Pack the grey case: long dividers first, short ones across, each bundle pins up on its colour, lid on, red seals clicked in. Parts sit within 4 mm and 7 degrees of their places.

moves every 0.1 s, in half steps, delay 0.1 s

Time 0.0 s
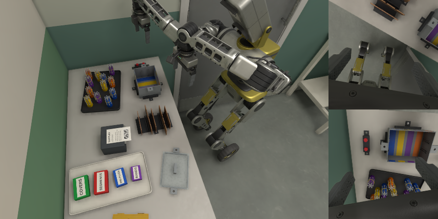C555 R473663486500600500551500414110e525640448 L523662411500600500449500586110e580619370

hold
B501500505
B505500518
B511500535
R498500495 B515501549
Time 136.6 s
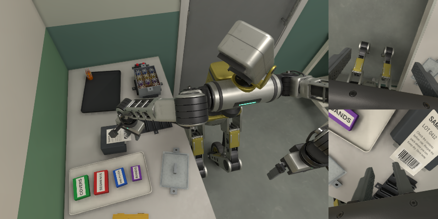C555 R468705358500600500411500546034e520608329 L602662305500600500403500478110e659619347

B473501469
B459502454
L496496505 B449503442
R499500504 B443503435
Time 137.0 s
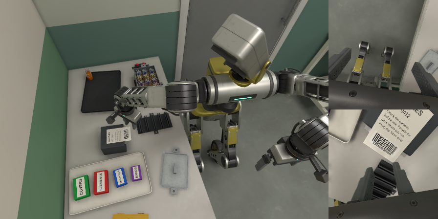C555 R463705378500600501416500554034e512609344 L592662313500600500401500486110e652619351

B442503434
B445503437
B451503444
B462502455
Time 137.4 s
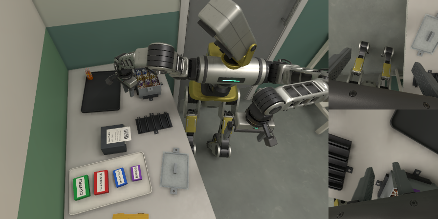C555 R457705427500600500428500569034e498608384 L570661338500600500400500506110e637619363

B475501470
R500500494 B490500487
L504502495
hold
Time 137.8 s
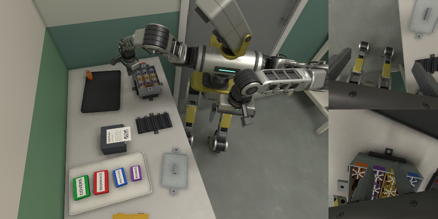C555 R458705451500600500435500576034e494608405 L562661352500600500401500516110e630619370

hold
hold
R500500500
hold
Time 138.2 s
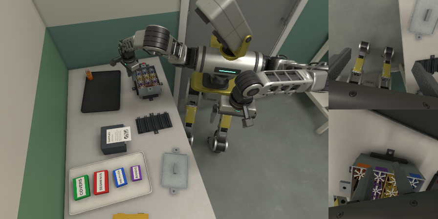C555 R458705450500600500435500576034e495608403 L562662350500600500401500515110e631619369

hold
R483498506500500500506
R463498514
R431496525
R403492536500498500500
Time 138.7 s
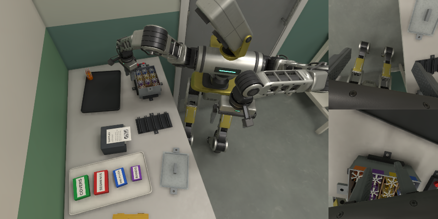C555 R454704451500600501435500576040e492609405 L562662351500600500401500515110e631619369

R387492543
R383492543500498500500
R381490542499498502500
R378490543499498502500
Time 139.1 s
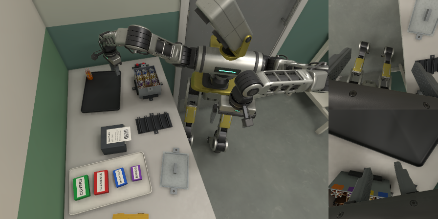C555 R430703460501600500434500575040e475615414 L562662351500600500401500515110e631619369

R378492543
R383492543
R396492537499498502500
R413494531
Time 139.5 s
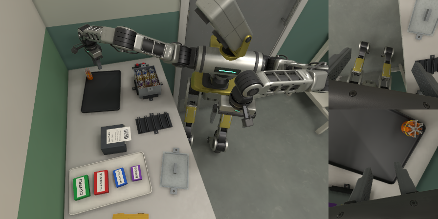C555 R404701469501600500433500574040e460626428 L562662351500600500401500515110e631619369

R441496520
R464498510
R481496504
R495498502
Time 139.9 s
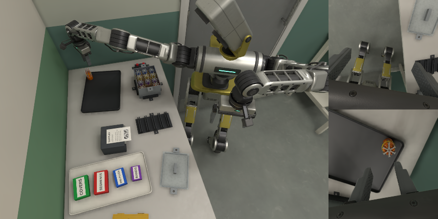C555 R391700474501600500433500574040e453636440 L562662351500600500401500515110e631619369

hold
hold
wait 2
R498500499
hold
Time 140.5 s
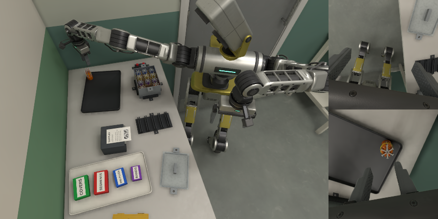C555 R390699474500600500433500574040e453636440 L562662351500600500401500515110e631619369

hold
hold
R489510502
R478520502500498500500
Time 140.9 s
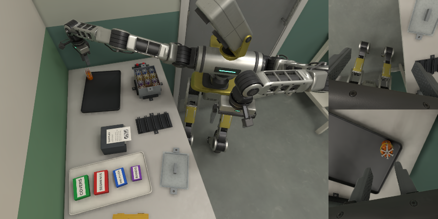C555 R389700474500600500433500574040e453636441 L562662351500600500401500515110e631619369

R481536504
R489546502
R496550500
R498550499
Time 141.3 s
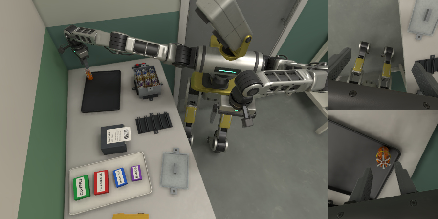C555 R386708475500600500432500573040e451642444 L562662351500600500401500515110e631619369

R500540500
R500528500
R502514501
hold
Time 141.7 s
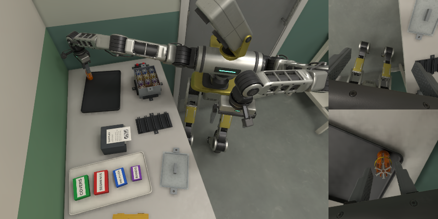C555 R386716475500600500432500573040e450646445 L562662351500600500401500515110e631619369

hold
R498500499
hold
hold
R500500500500500500488
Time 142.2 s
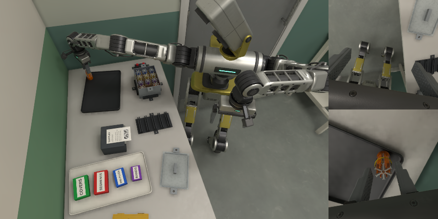C555 R386716475500600500432500573040e450646445 L562662351500600500401500515110e631619369

hold
hold
hold
R500498500
R500484500500500500496
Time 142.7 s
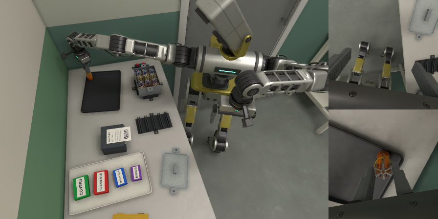C555 R386716475500600500432500573031e450646445 L562662351500600500401500515110e631619369

R500466500
R500438500
R503418499
R518418498500498500500
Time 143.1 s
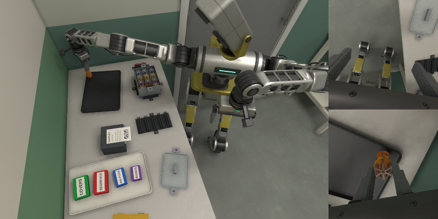C555 R386709475500600500432500573030e451643444 L562662351500600500401500515110e631619369

R535434498501496498500
R560454499501488498500
R584474500500478500500
R601488498500468500500
